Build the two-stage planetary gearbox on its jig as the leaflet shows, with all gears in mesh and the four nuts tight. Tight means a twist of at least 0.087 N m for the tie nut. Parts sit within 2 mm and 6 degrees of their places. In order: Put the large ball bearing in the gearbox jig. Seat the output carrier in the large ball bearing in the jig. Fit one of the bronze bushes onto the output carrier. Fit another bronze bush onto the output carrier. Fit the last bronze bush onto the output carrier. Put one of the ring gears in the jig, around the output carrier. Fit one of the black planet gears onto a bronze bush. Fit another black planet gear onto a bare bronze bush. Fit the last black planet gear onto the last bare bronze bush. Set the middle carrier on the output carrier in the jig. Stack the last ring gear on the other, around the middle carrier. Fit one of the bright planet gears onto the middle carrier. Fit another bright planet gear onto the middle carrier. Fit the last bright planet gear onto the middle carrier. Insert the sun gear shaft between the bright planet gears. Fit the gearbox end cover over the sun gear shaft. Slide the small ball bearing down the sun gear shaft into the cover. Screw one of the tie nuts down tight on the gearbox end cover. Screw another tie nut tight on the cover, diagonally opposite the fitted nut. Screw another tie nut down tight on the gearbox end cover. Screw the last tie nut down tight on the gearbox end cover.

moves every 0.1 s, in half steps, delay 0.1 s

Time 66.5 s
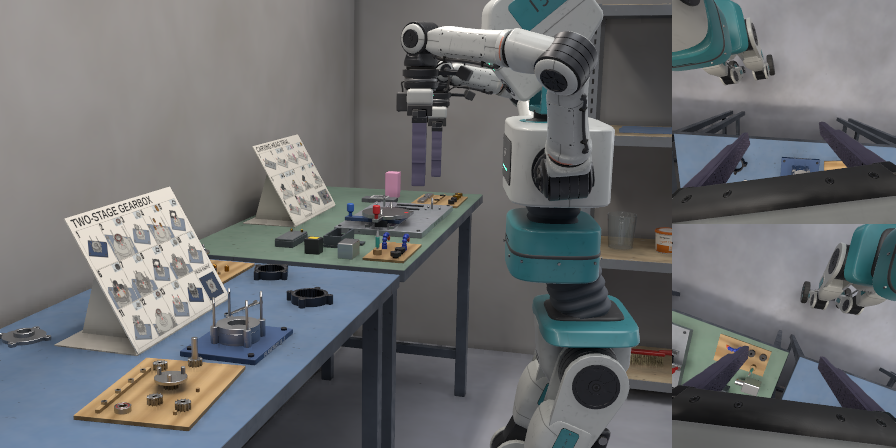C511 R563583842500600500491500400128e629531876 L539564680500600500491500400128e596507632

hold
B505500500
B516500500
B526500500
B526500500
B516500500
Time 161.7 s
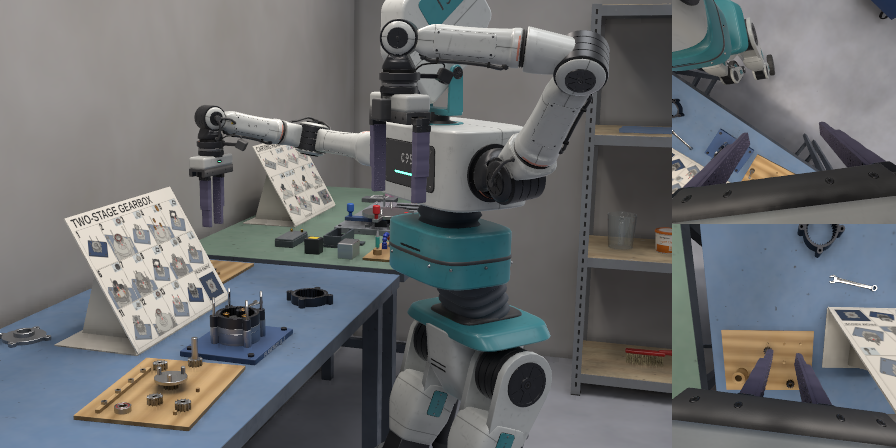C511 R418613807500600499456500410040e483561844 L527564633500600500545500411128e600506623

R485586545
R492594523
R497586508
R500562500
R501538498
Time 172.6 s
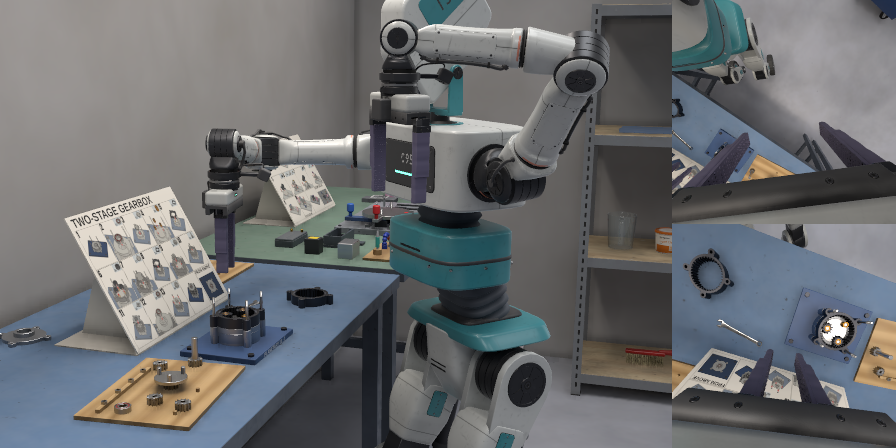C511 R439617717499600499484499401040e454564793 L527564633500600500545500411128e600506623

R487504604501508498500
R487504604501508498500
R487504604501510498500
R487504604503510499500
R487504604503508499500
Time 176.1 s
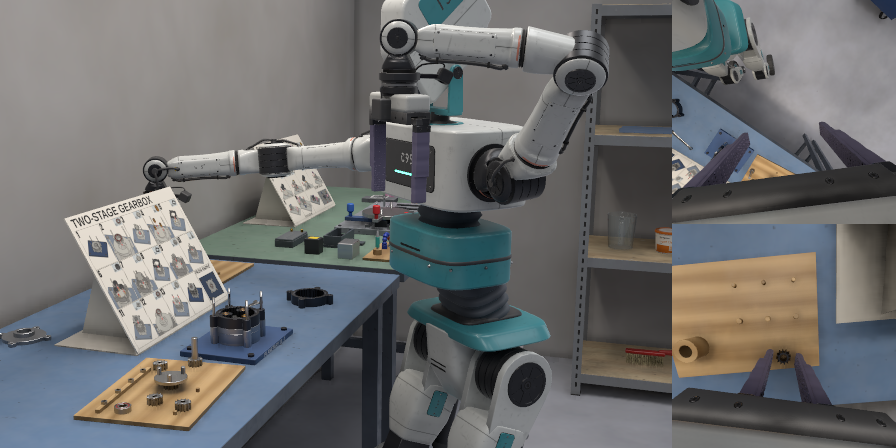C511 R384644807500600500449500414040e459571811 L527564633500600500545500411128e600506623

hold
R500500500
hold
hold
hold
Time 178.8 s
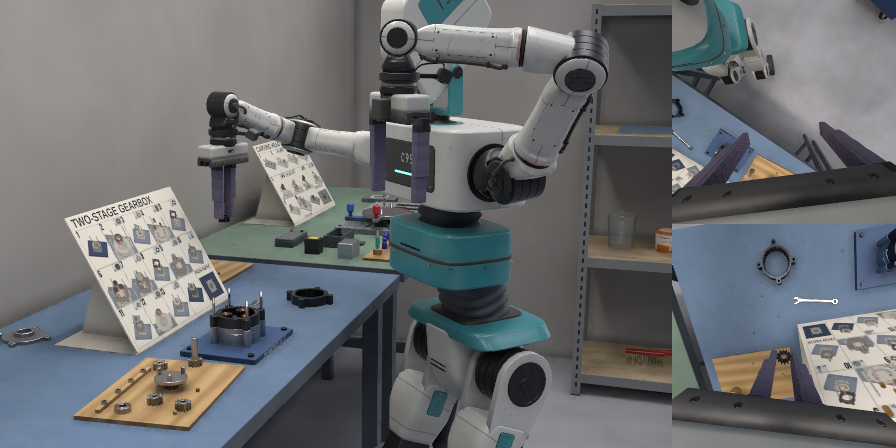C511 R435601775499600500442500419025e473558835 L527564633500600500545500411128e600506623

R586500446499504497500
R581514450499504497500
R556542465498504496500
R526566481
R510560492
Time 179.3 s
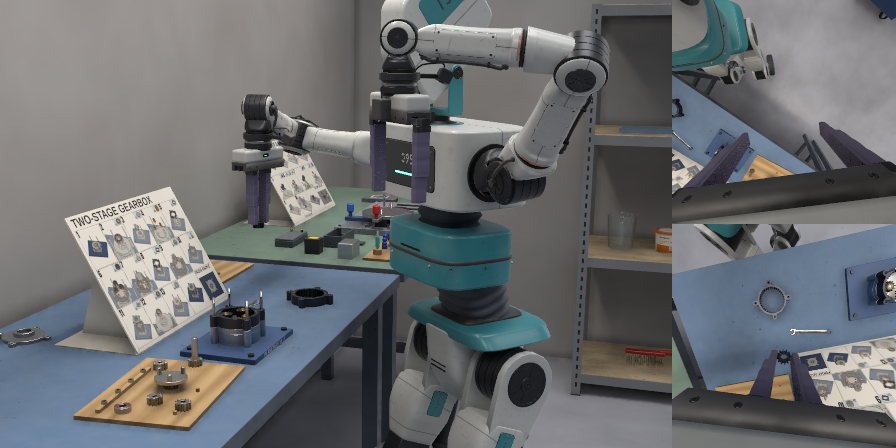C511 R454606764499600501439500421025e472560833 L527564633500600500545500411128e600506623

R504536498
R501516498
hold
hold
hold
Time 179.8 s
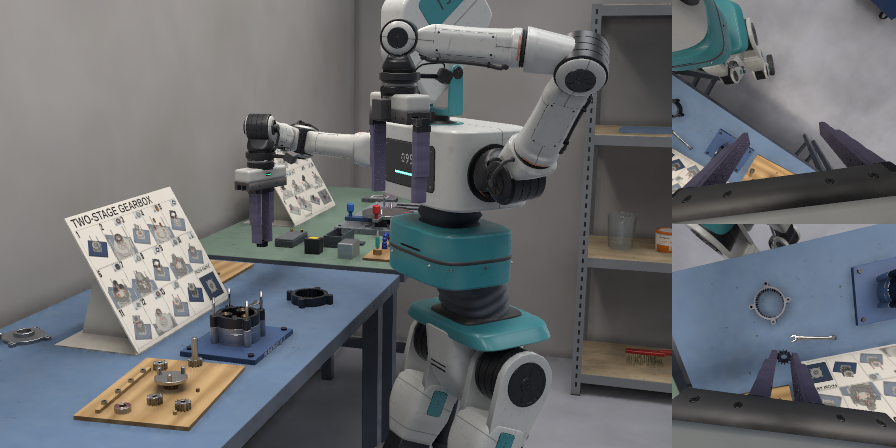C511 R454613763500600500439500421025e472561834 L527564633500600500545500411128e600506623

B500500502
B500500509
B500500519
B500500529
B500500539
B500500548
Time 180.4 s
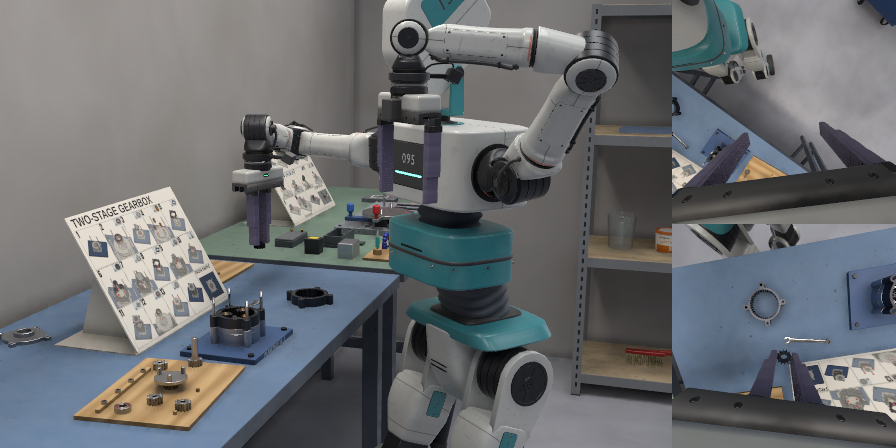C511 R453613757500600500443500418025e467561829 L532564631500600500550500413128e606506625

R499500497 L503500499 B500500555
B500500562
B500500568
R500500500499498502500 B500500572
B500500575
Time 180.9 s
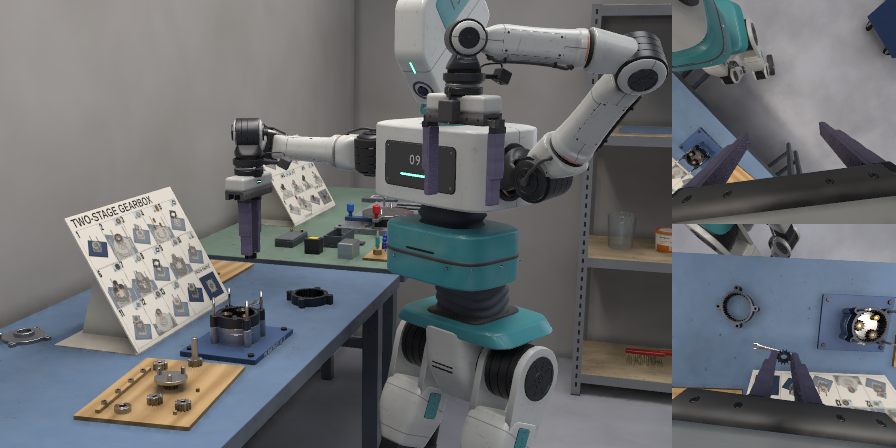C511 R451613731500600500463500407025e449562804 L556564625500600500568500427128e630507636

B500500578
B500500579
B500500578
B500500576
B500500573
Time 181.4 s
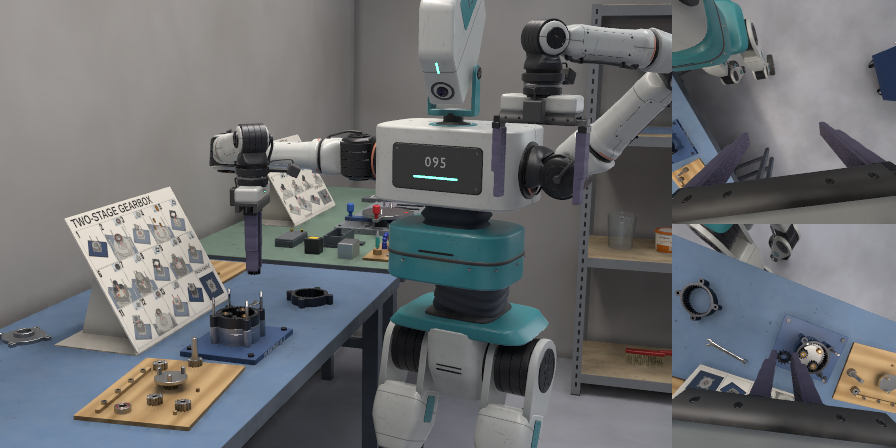C511 R459613693500600500495500400025e432562758 L592564627500600500588500452128e661507663

B500500569
B500500563
B500500556
B500500548
B500500540
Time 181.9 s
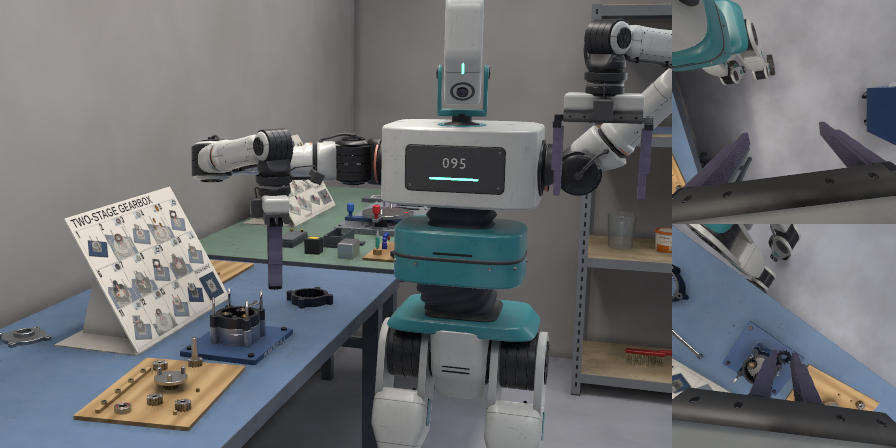C511 R472613667500600500520500402025e431562726 L617564636500600500597500475128e675507686

R499500502 B500500531
R499500502500502500500 L498500499 B500500521
B500500511
R499500502 B502500503
L498500499 B508500500
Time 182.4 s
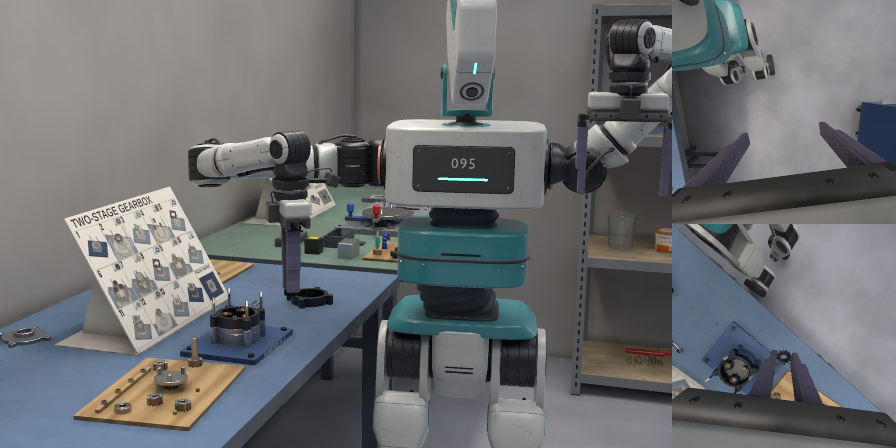C511 R478613659500600500527500404025e432562716 L626564640500600500599500484128e678506693

B517500499
B526500500
B535500500
B543500499
B549500499
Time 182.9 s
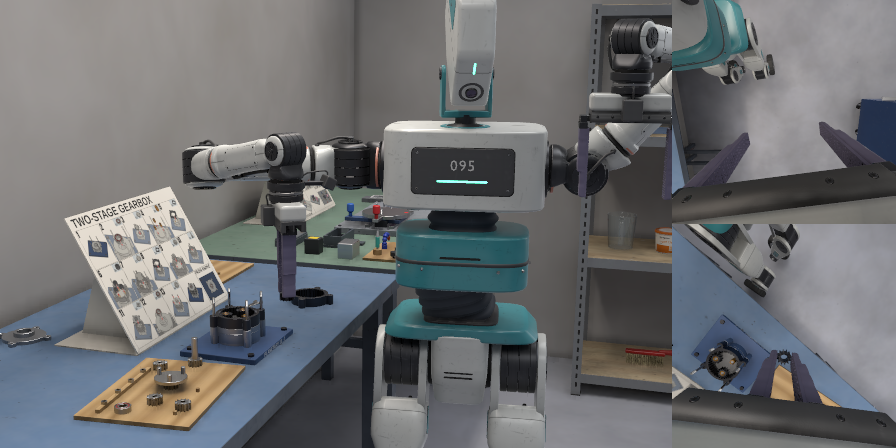C511 R476613647500600499527499404025e429561701 L623564627500600500599500483128e675506678

B555500499
B560500499
B564500499
B566500499
B568500499
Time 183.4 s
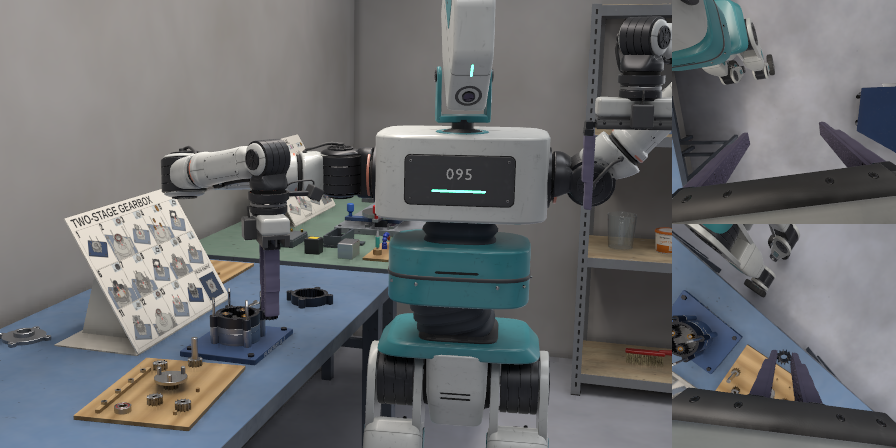C511 R471613618500600500527500404025e424562676 L618564598500600500599500483128e670506651

B568500499
B567500499
B565500499
B562500499
B558500499
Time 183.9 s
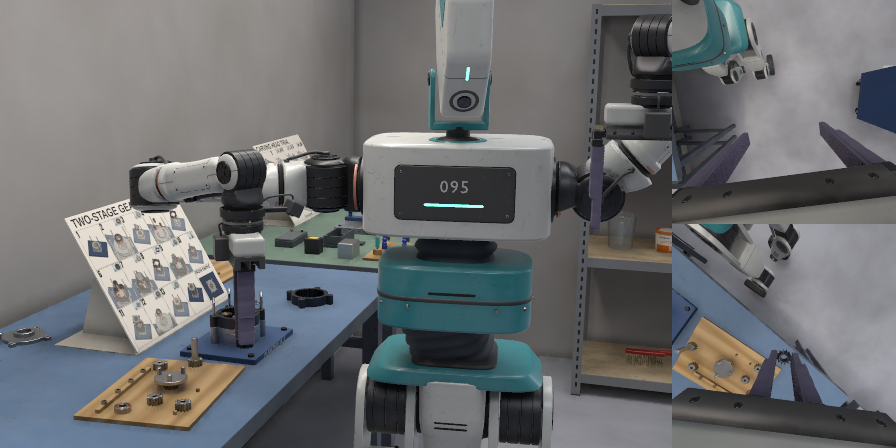C511 R464613582500600500526500404025e418562640 L611564561500600500598500483128e664506614

B552500499
B546500499
B539500499
B531500499
B522500499
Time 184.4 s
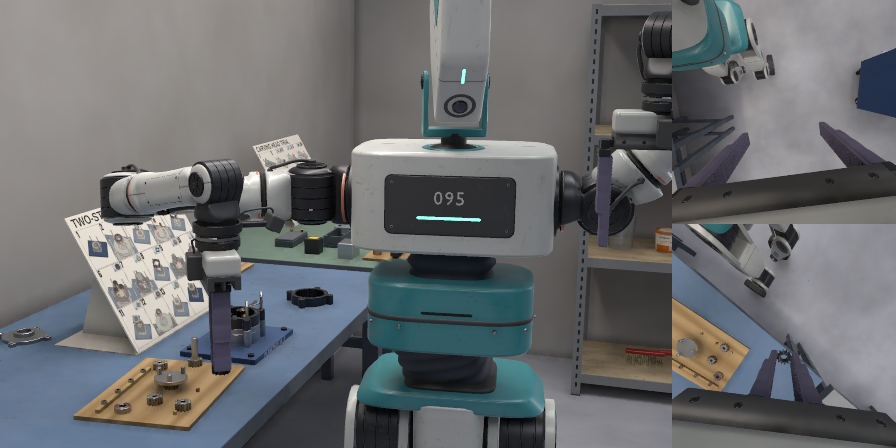C511 R459613555500600500526500403025e413562613 L606564534500600500598500482128e659506587

B513500500
B505500500
B500500496
B499500488
B500500480
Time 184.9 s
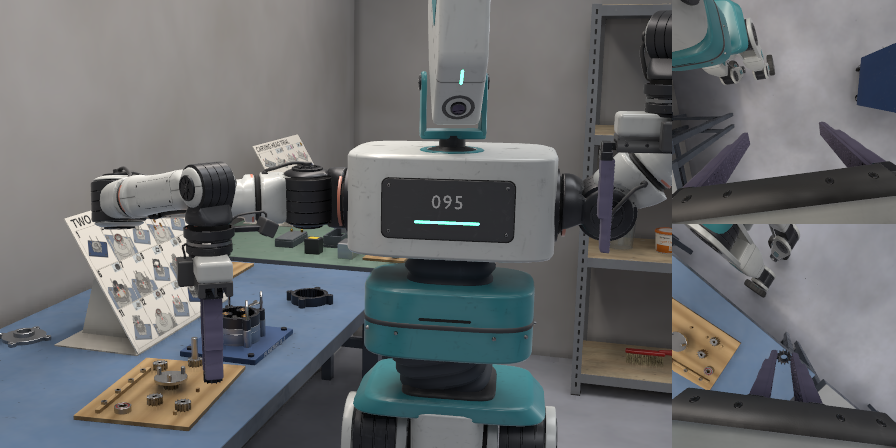C511 R457613550500600500525500403025e412562609 L604564527500600500598500481128e657506579

B501500473
L498500499 B501500466
R499500502 B500500459
B500500453
B500500447
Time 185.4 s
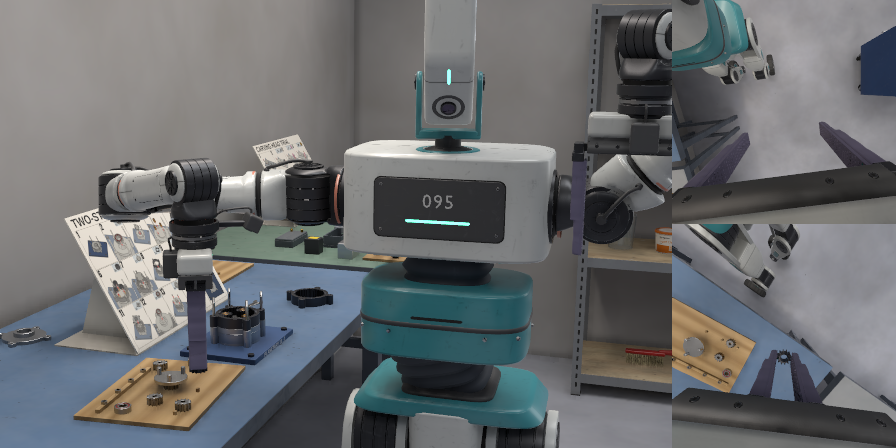C511 R448613562500600500513500401025e411562629 L591564521500600500595500469128e649506564

B500500441
B500500436
R499500502 B500500431
L497500501 B500500427
B500500424
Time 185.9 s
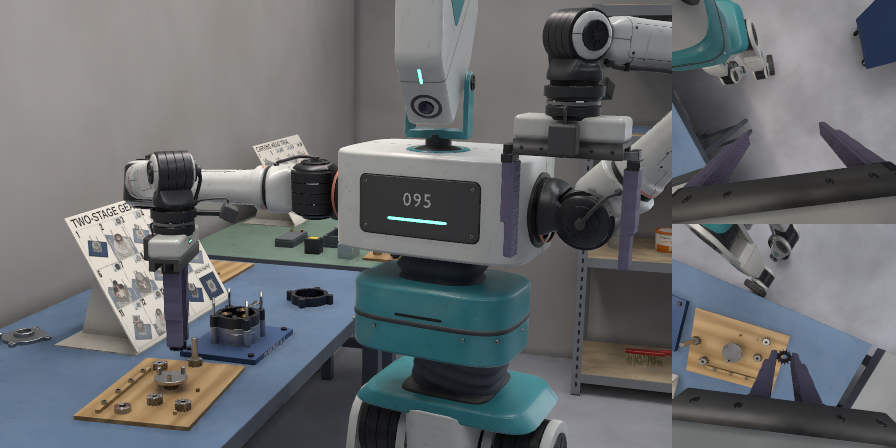C511 R437613589500600500488500401025e417562663 L565564514500600500585500447128e631506541

B500500421
B500500419
B500500418
B500500418
B500500419
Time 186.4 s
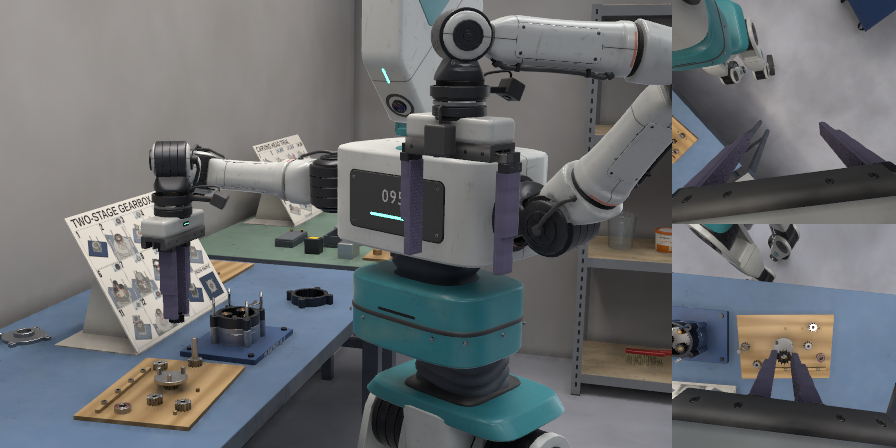C511 R431613625500600500459499409025e436562702 L531564515500600500564500424128e602506520

B500500420
B500500421
B500500423
B500500426
B500500430
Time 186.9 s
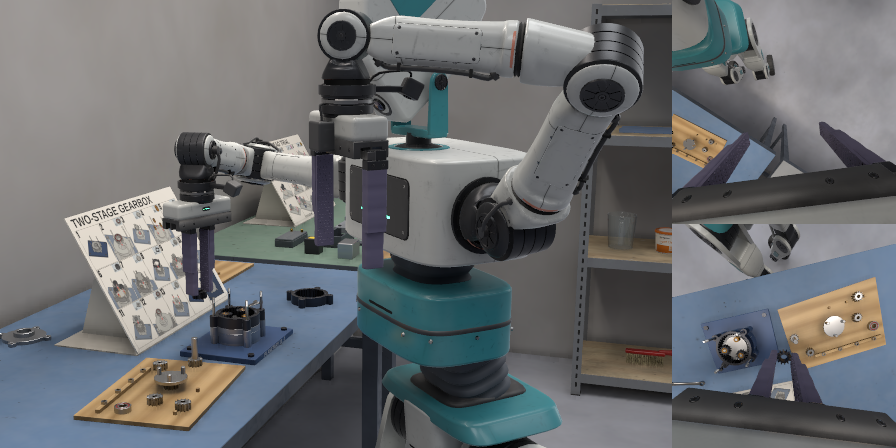C511 R437613660500600500433499426025e464562732 L499564525500600500539500408128e569506509

L501500498 B500500434
B500500439
B500500445
B500500451
B500500458
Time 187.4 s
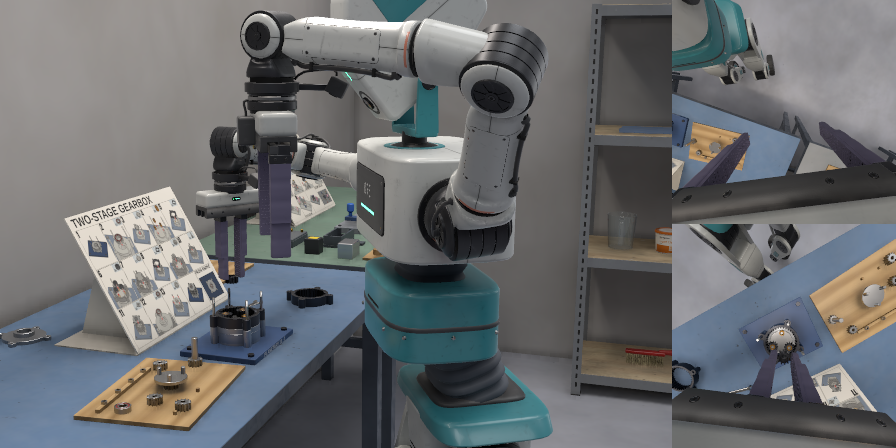C511 R449613686499600500418499443025e491562749 L478564540500600500516500401128e543506508

B500500464
B500500471
R498498499 L501500498 B500500479
B500500487
R499500497 B500500494
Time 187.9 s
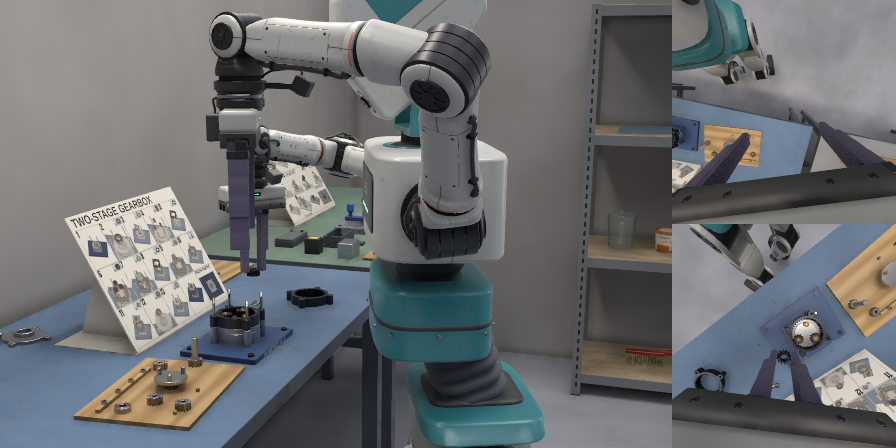C511 R457613696500600500412500453025e503561754 L469564548500600500505500400128e532506509

hold
hold
hold
R498502492
R497504479
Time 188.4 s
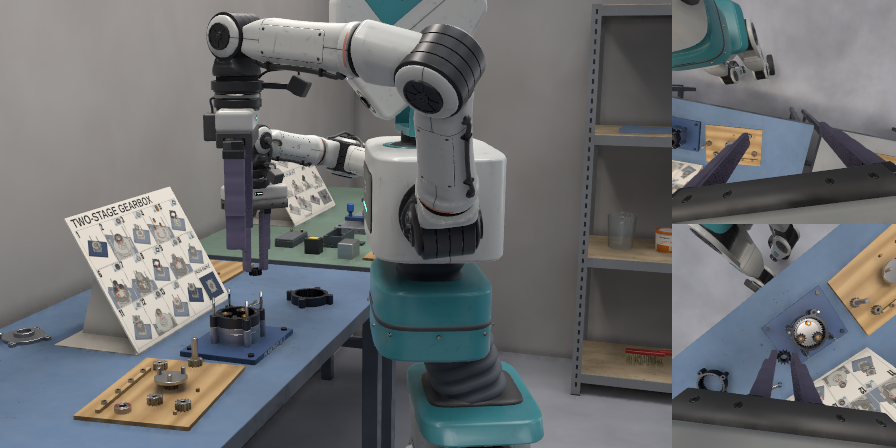C511 R457613697500600500411500454025e504562754 L468564549500600500504500400128e531506509

R493506460
R490510443
R488516430
R488524427
R490540446
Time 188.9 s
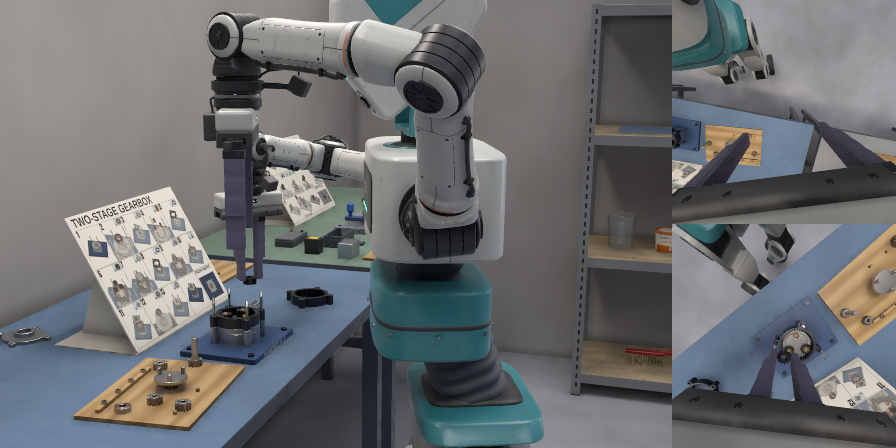C511 R455616684500600500411500454025e492563748 L468564549500600500504500400128e531506509

R494550472
R498542492
R501526498
R500512500
R500504500
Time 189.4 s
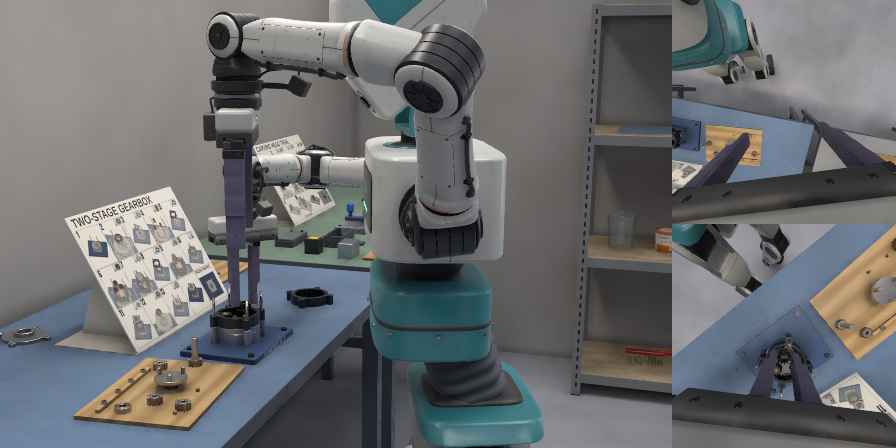C511 R454627677500600500411500454025e487567744 L468564549500600500504500400128e531506509

hold
hold
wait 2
R497498501
hold
hold
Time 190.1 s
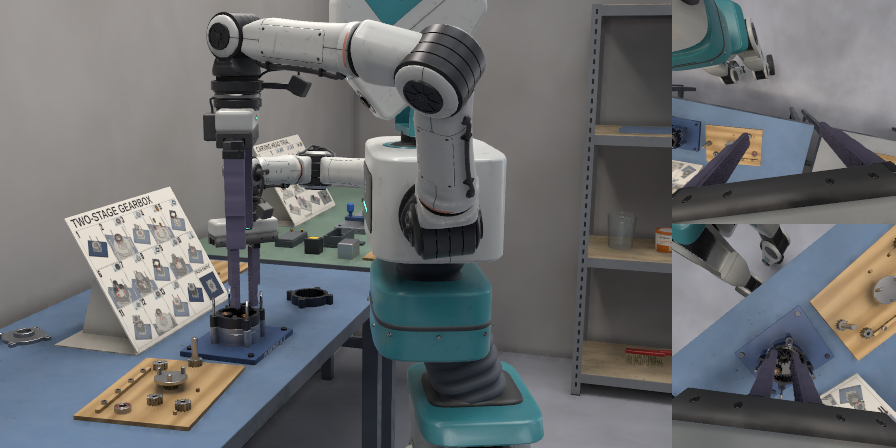C511 R454627677500600500411500454025e487567744 L468564549500600500504500400128e531506509

hold
R499504502490498489500
R499508502482498481500
R499510502484500485500
R499510502492500495500
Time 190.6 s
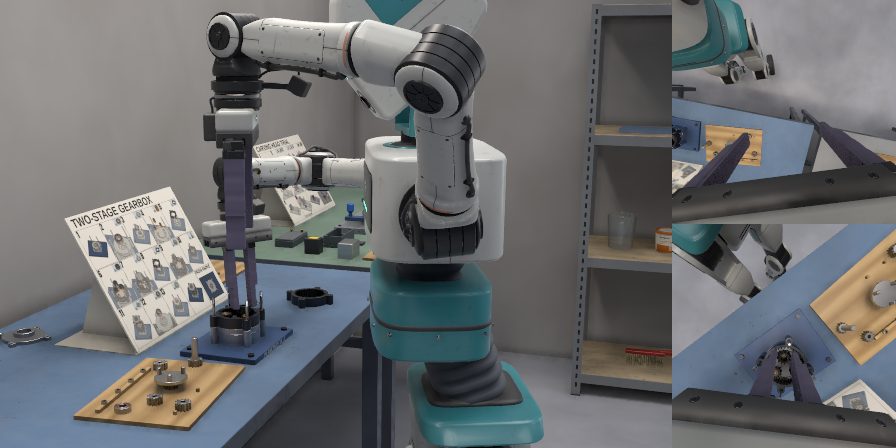C511 R453628677509599492412504453025e488568745 L468564549500600500504500400128e531506509

R500508500496492499500
R500504500499488502500
R500502500501506498500
R501500498502520497500
R501500498500504500500
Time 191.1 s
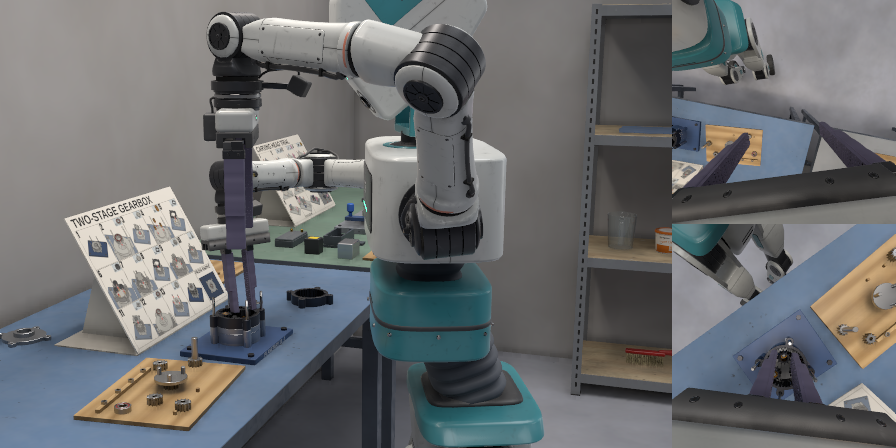C511 R453629677510599489412504453025e490569745 L468564549500600500504500400128e531506509

R503500499499484502500
R503500499500496500500e498494499
R501500498503518499500e498494499
R501500498507512504500
R501502498511494512500
